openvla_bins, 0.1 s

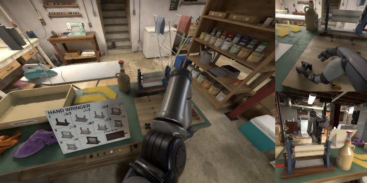R 124 223 637, -71 50 50, 0 -71 70, 47, tips 13 9 105, 20 69 105, 5 69 105, -8 34 55. Base. Head -56 46. Camera 683, 0 -70 -72

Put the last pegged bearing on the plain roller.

123 131 132 128 128 128 150 128 128 128 128 128 128 128 128 128 128 128 128 128 128 128 128 128
